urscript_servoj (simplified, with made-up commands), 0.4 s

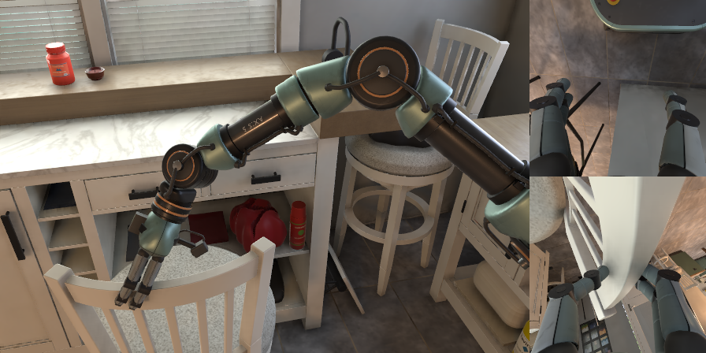R joints -42 143 78 8 34 58, 663 -421 1137, 53 28 -80, 0 94 33, 19, tips 0 -21 144, 12 15 146, -12 15 147. L joints -37 6 75 1 -33 2, 99 302 533, 10 7 -99, -99 3 -10, 126, tips 0 75 146, 12 -74 147, -12 -74 147. Torso joints 754. Camera 555 131 1712, -17 -81 -56, -98 21 0
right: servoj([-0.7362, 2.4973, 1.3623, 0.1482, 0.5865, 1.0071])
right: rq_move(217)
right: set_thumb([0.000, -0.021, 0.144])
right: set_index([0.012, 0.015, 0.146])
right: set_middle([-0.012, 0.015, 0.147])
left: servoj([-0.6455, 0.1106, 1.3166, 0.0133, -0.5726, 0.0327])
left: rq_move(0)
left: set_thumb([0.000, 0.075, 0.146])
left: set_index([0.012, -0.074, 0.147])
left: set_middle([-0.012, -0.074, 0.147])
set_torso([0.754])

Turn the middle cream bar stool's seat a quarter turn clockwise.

right: servoj([-0.7400, 2.4983, 1.3649, 0.1787, 0.5579, 0.9805])
right: rq_move(244)
right: set_thumb([0.000, -0.020, 0.144])
right: set_index([0.012, 0.014, 0.146])
right: set_middle([-0.012, 0.016, 0.147])
